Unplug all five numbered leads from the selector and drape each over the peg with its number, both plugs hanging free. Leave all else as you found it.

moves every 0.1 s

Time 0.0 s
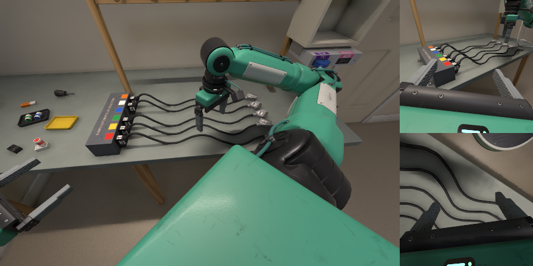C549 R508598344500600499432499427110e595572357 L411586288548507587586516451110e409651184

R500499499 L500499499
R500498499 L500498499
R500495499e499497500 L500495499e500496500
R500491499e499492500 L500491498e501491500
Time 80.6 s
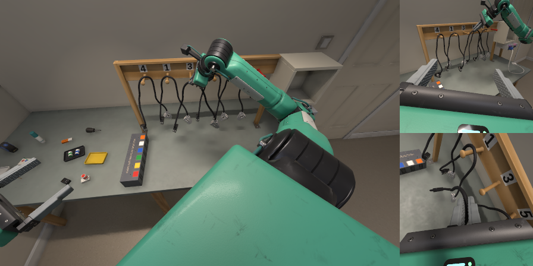C549 R489591397458572556523449583008e589601352 L411586288548507587586516451110e409651183

hold
hold
hold
hold
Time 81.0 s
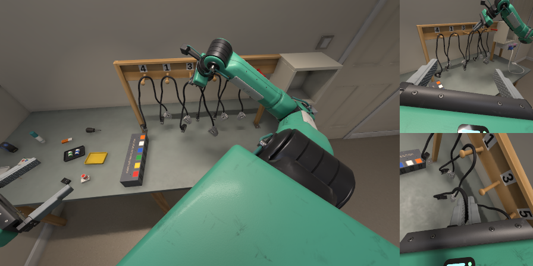C549 R489591397459572556523448583008e589601352 L411586288548507587586516451110e409651183

R500499497
hold
hold
R500498498
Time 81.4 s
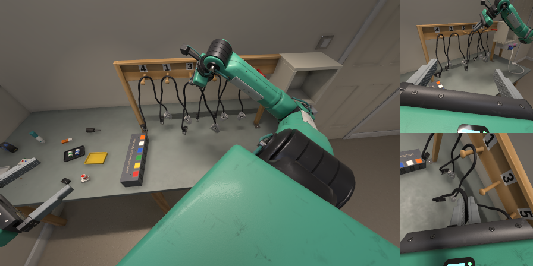C549 R489591397459572556523448583008e589601352 L411586288548507587586516451110e409651183

hold
hold
hold
hold
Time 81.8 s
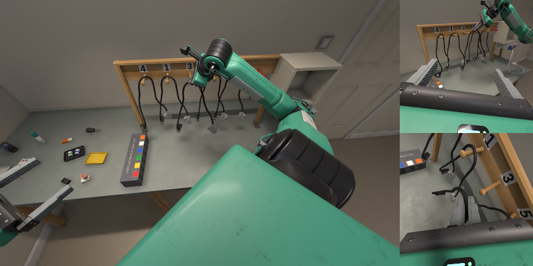C549 R489591397459572556523449583008e589601352 L411586288548507587586516451110e409651183

hold
R499499506
R498499515
R496500528
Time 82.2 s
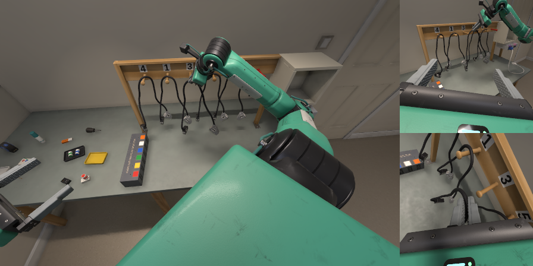C549 R488591401459572556523449583008e588600353 L411586288548507587586516451110e409651183

R496500538
R496501543e486500509
R498502542e486502508
R505505532e495502502
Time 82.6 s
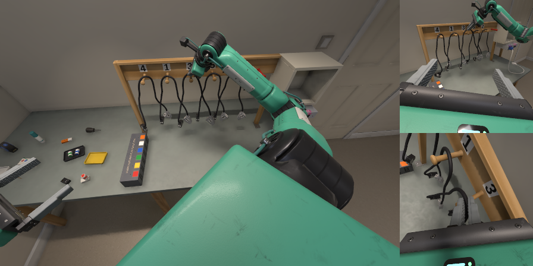C549 R487592419459572556523449583008e584599356 L411586288548507587586516451110e409651183

R512508520
R516509509
R515508504501500500522
R509504501
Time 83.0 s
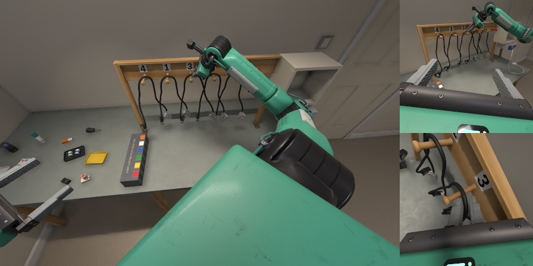C549 R492597424458571556523448582025e587600354 L411586288548507587586516451110e409651183

hold
hold
hold
R500499498
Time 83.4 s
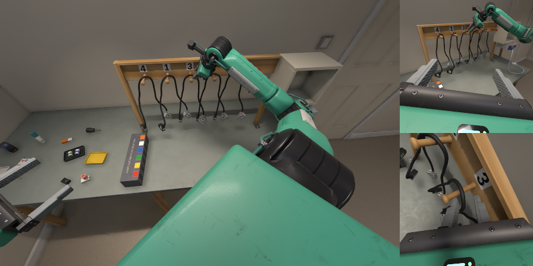C549 R493597424458571556523448582030e588600353 L411586288548507587586516451110e409651183

hold
hold
hold
R503491494
